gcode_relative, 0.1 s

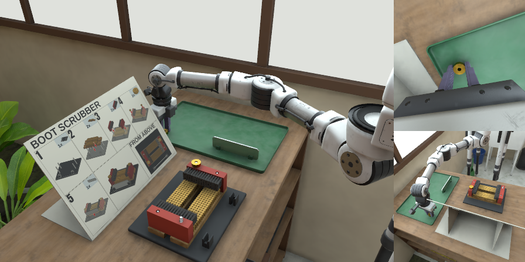R 922 -75 19, 1 0 -100, 2 -100 0, 26. Base. Camera 203 733 729, 48 -68 -55, -82 -57 -2

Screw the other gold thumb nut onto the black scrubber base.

G91 G1 X0.2 Y-0.3 Z7.8 A0.0 B0.0 C0.0 S0.0
